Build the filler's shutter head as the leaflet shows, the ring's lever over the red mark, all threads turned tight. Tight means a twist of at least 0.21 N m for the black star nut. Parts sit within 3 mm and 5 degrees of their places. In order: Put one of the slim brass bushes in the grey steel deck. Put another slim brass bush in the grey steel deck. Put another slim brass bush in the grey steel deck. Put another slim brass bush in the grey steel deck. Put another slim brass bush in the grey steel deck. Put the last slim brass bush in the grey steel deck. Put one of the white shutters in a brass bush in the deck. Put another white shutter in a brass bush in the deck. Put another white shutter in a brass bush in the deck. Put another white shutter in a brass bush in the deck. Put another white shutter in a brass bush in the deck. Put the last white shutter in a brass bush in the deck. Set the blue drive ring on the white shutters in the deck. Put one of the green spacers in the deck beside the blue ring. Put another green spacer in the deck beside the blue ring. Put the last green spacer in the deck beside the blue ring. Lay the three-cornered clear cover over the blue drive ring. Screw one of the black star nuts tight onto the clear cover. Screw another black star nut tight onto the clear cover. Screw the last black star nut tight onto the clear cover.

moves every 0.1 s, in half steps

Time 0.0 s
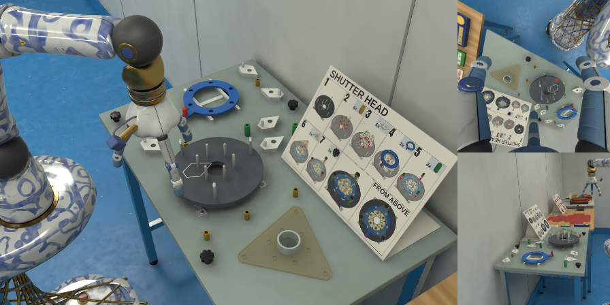C543 R462657412499600500454500589142t500418647i571541647m429541647e386606436

hold
R500504506500502500500t500506500i495497500m505497500
R499510516500504500500t500512500i490494500m510494500
R498520539500508500500t500511500i490494500m510494500
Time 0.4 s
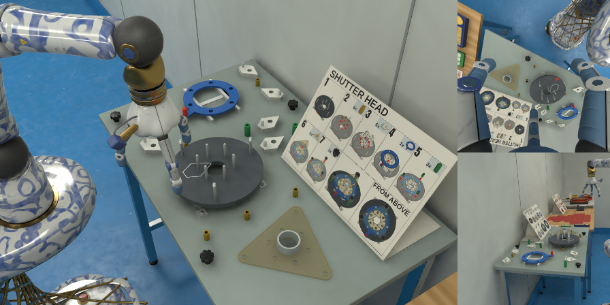C543 R462658414499600500456500590129t500427647i563536647m437536647e385606437

R497534562500514500500t500509499i491495499m509495499
R497546581499518497500t500506500i491495500m509495500
R496552591499520497500t500505500i490495500m510495500
R494552595500522500500t500506500i490494500m510494500
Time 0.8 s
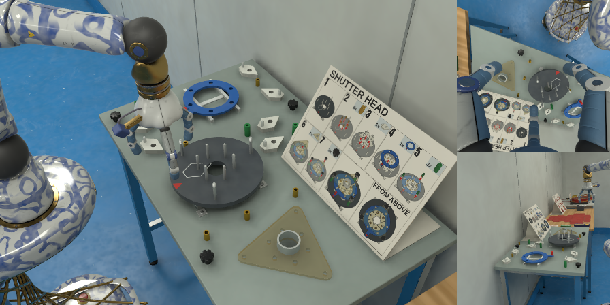C543 R461667429500600499466501594109t500435647i553531647m447531647e381604443

R494554595500522500500t500507500i490494500m510494500
R494554595501522498500t500508500i490494500m510494500
R494554597501522498500t500508500i490494500m510494500
R496554596501522498500t500508500i490494500m510494500
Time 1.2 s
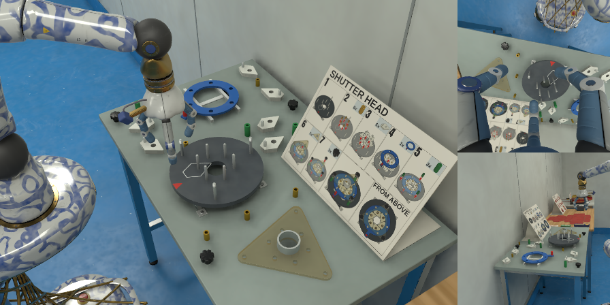C543 R460680452501600498484502599081t500446647i539523647m461523647e380603447

R496556596501522498500t500508500i490494500m510494500
R496556597501522498500t500508500i489494500m511494500
R494554597501522498500t500511500i489494500m511494500
R494554595501522498500t500512500i489494500m511494500
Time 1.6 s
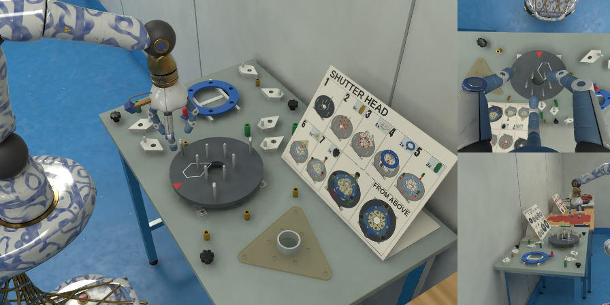C543 R459692473502600497500503600053t500458647i527516647m473516647e384604449

R494556595503522499500t500512500i493496500m507496500
R494556595503522499500t500512500i495497500m505497500
R494554597501522498500t500513500i496498500m504498500e555520513
R496554597501522498500t500501499i497498499m503498499
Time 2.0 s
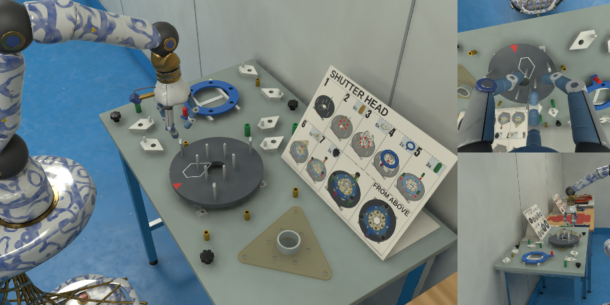C543 R458703490502600496515503599035t500472647i521512647m479512647e395607452

R496556596503522497500t500504498i492495497m508495497
R494556595503522497500t500504500i499499500m501500500
R494552590501524498500t500503501
R496554578501522498500t500503501i503502501
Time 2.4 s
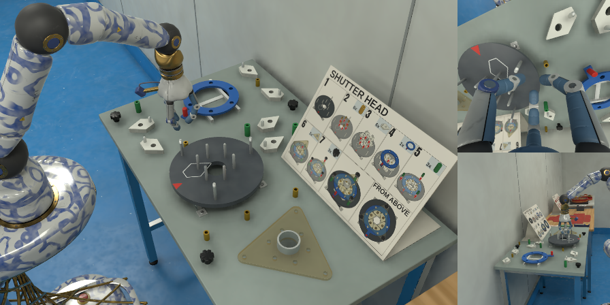C543 R457716513503600496533503594028t500476647i518510646m482511646e407614461

R499558563501516498500t500502499i498499499m502498499
R498558539501508498500t500502500i501501500m499500500
R500554521503504499500
R499542508
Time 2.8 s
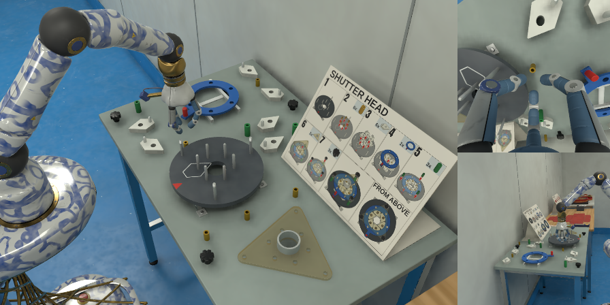C543 R457727520503600496538503592027t500478647i518511646m482510646e414620469

R502528501
R500514500
hold
R500500500
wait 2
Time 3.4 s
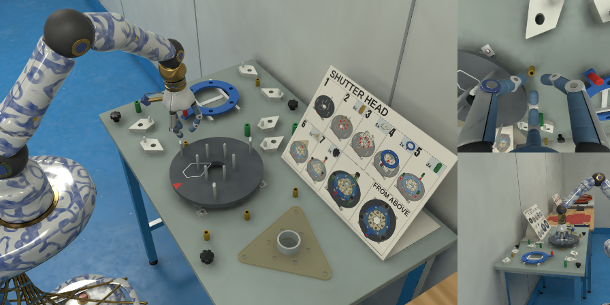C543 R457731520504600496538502592028t500478647i519511646m481511646e415622470

R500502500
R499512496
R500526494
R501536492
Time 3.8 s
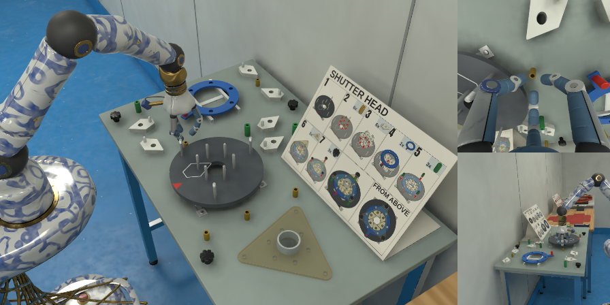C543 R457735520503600496538502592028t500478647i519511646m481511646e416623470

R500540494500498500500
R502536494
R501530498t500503500i498499500m502499500
R501524498t500505500i496498500m504498500
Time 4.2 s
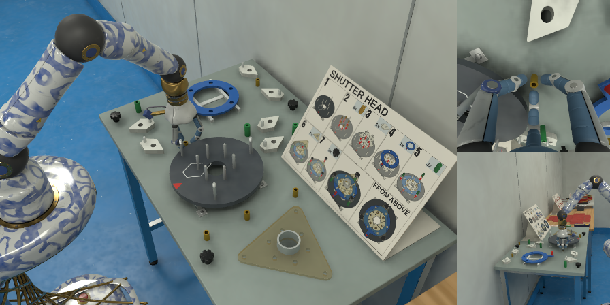C543 R457742519503600496537502593027t500478647i519511646m482511647e419626471

R501520498t500505500i496497500
Rt500505500i496497500m504497500
R500502500t500505500i496497500m504497500
Rt500505500i496498500m504497500
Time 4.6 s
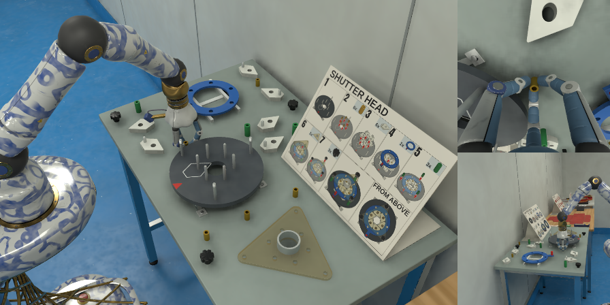C543 R457744519504600497537502593013t500486647i513507647m487507647e420627472

Rt500505500i496498500m505498500
Rt500501500i499500500m503499500
Rt500503498i495497497m505498497
R500498500t500506496i491494494m508495494
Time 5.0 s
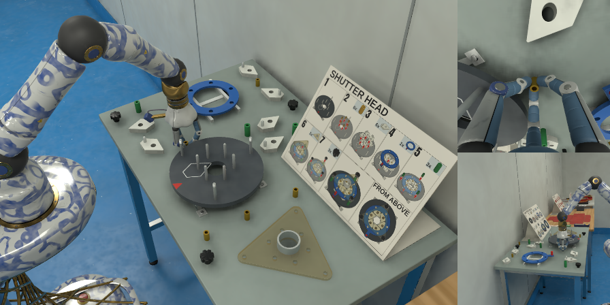C543 R457744519504600497537502593010t500488647i512507647m489507647e420627472

R498484499t500509495i488493493m511493493
R500464500m510494494
R508432494m510495495
R522408484
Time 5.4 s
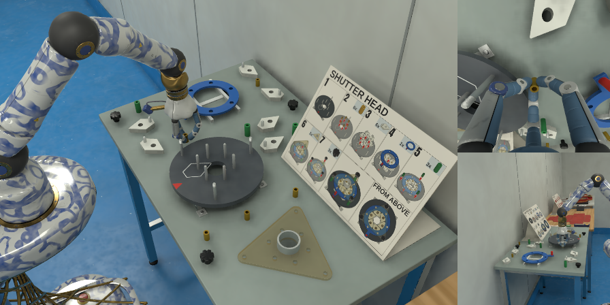C543 R459734518504600497537502593009t500488646i512507646m489506646e417623470

R547404467
R569418449
R585428439501500503500e514502458
R587436438e521510461
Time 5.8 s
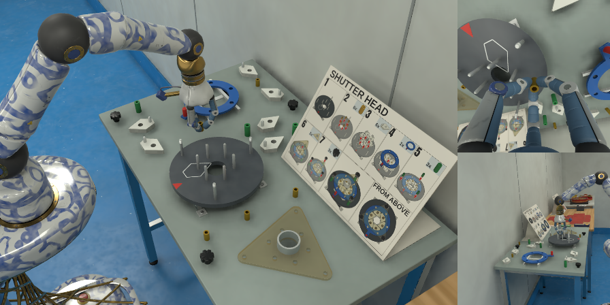C543 R473716507503600498537501593009t500488646i512507646m489506646e415620461

R580448440
R569464449500500500500
R552496462
R536524474
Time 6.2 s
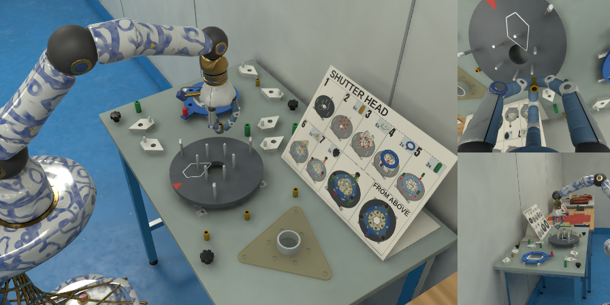C543 R485711498502600498537501593009t500488646i512507646m489506646e420623457

R518532489
R505524497
R500514500
R500506500
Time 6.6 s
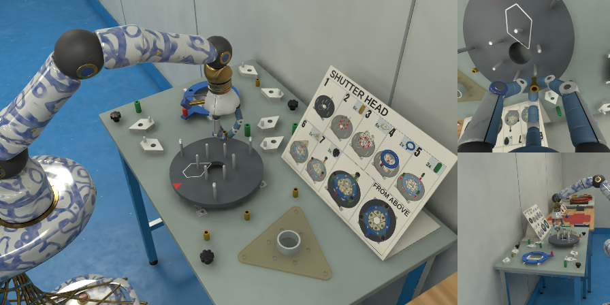C543 R488716497502600498537501593009t500488646i512507646m489506646e423626456

hold
Ri489493494m510496495
hold
hold
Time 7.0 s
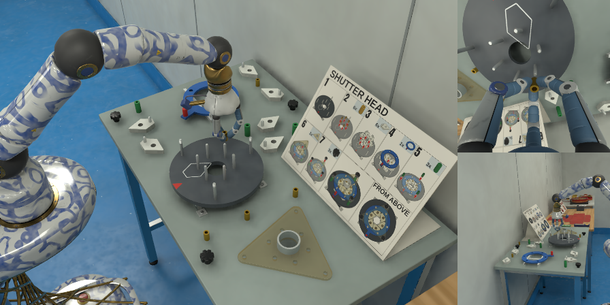C543 R488716497502600498537501593009t500488646i512507646m489506646e423626456

R498508499501500504500
R496514501502500507500
R497516501
R498514499
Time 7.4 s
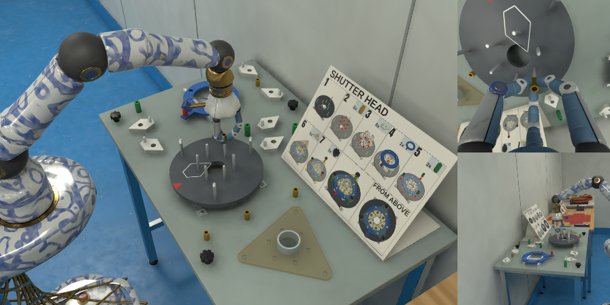C543 R487719497499600499537502593009t500488646i512507646m489506646e424627456

R500514500
R500514500
R500518500
R500522500
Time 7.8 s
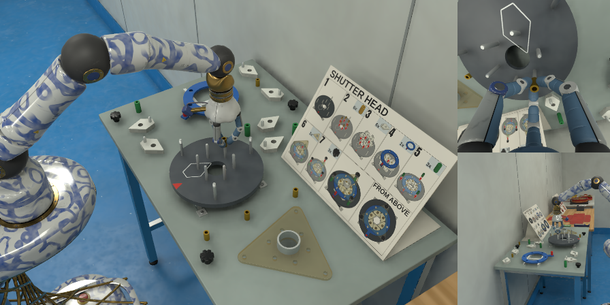C543 R487723497499600498537502593009t500488646i512507646m489506646e425628456

R500528500
R500532500
R500534500
R500532500
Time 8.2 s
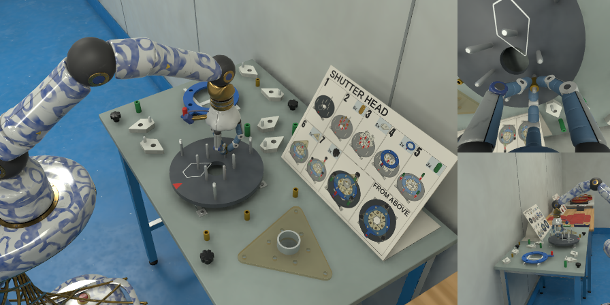C543 R487730497499600498537502593009t500488646i512507646m489506646e427631457

R498526499
R498520499t500506497i492494495m508497496
R500514500t500502499i497498499m503499499
Rt500499500i501500500m499500500
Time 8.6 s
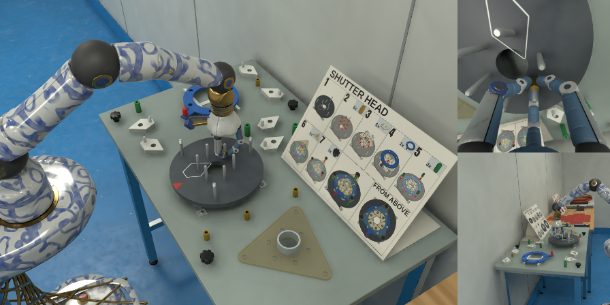C543 R487734497499600498537502593010t500488646i512507647m489506646e429632457

R500502500t500499500i501501500m499500500
Rt500498500i501501500m498501500
Rt500498500i502501500m498501500
Rt500494500i505503500m495503500
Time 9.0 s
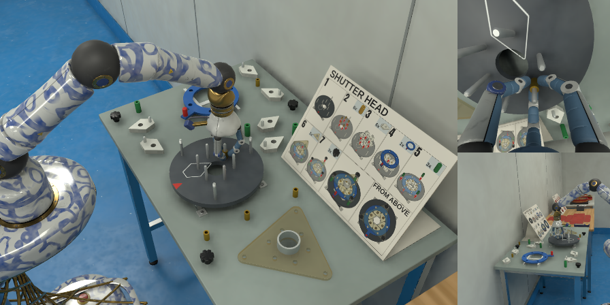C543 R487734497499600498537502593015t500485646i514508647m486507646e429633458

Rt500494500m495503500
Rt500495500m496503500
R500496500
R500482500
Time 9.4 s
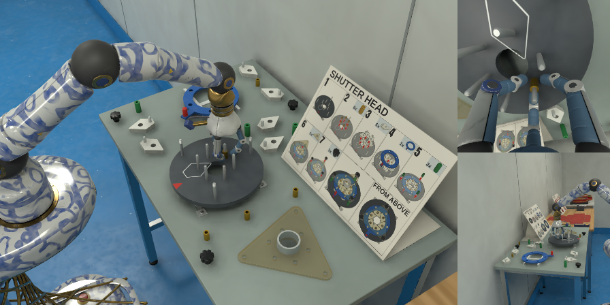C543 R487733497499600498537502593026t500479646i518510647m482510646e429633458

R500462500
R497432495
R497412484t500499500m499501500
R490420453
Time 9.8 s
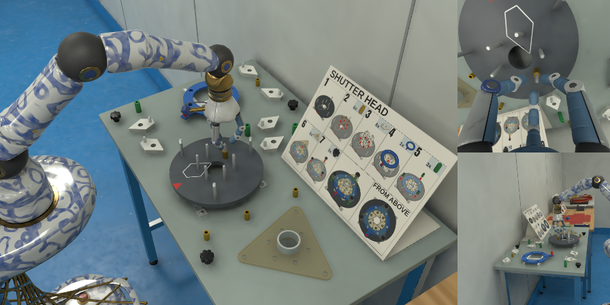C543 R487719495500600499537501593027t500479646i518510647m481511646e424627456

R486448420
R480478393e460466441
R477498377
R476506372
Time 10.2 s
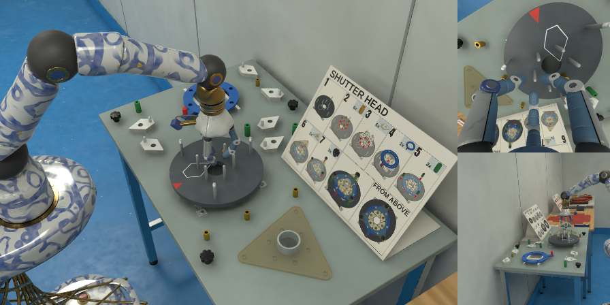C543 R483714475500600499537501593028t500478646i518510647m481511646e415619445

R476506372500500500500
R476506374
R476510374
R478522392
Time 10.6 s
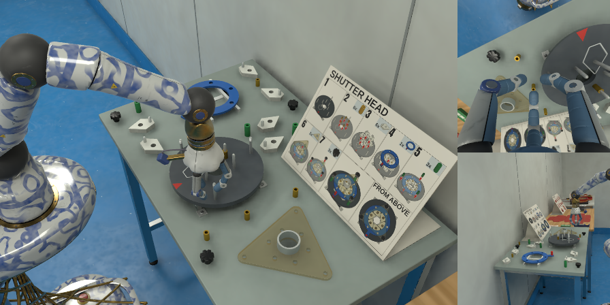C543 R477717445500600500537500593028t500478646i518510647m481511646e407615435

R484536413500500500500
R492554447
R495562475
R499550496
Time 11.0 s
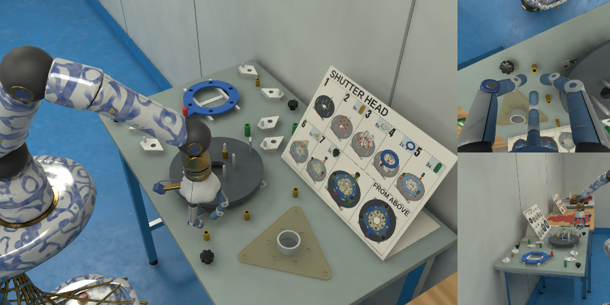C543 R475728435500600500537500593028t500478646i518510647m481511646e409618429

R500530500
R499514502
R500504500
R500500500
hold
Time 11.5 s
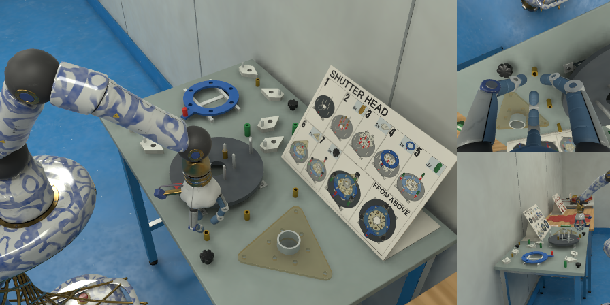C543 R475731435500600500537500593028t500478646i518510647m481511646e411619429

hold
R499514502
R499528502
R499538502
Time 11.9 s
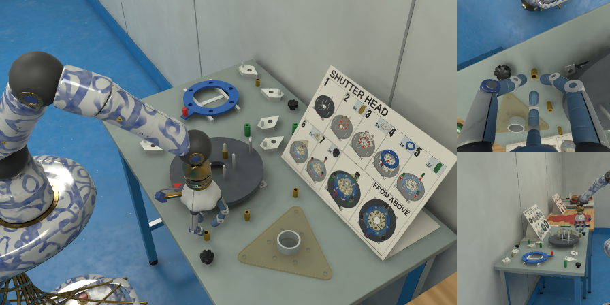C543 R475735436500600500537500593028t500478646i518510647m481511646e412620429

R499540502
R499538502
R500532500t500502500i497499500m502499500
R500524500t500504500i495498500m504498500
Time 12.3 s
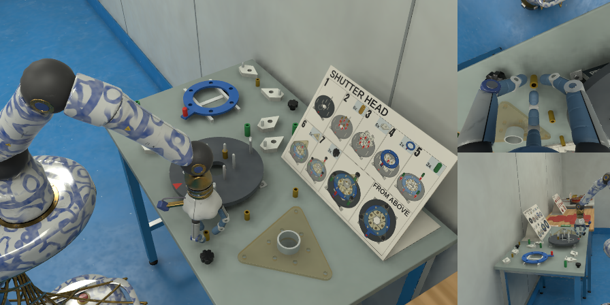C543 R475742436500600500537500593025t500479646i517510647m482511646e416624428

R500518500t500504500
R500510500t500504500i495497500m504498500
R500504500t500504500i495497500m504498500
Rt500504500i495497500m504498500
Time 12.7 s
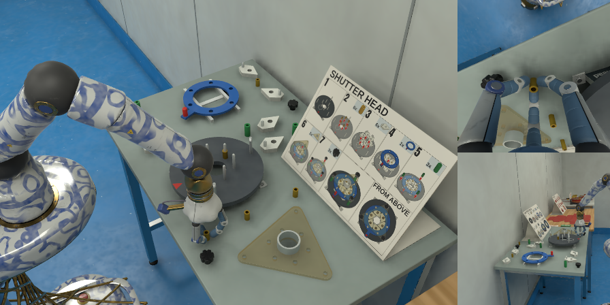C543 R475744436500600500537500593014t500485646i511507647m486508646e418625428

Rt500504500i495497499m504497500
Rt500504500i499499499m502499500
Rt500502499i496498498m503498498
R500498500t500504497i492495495m507496495
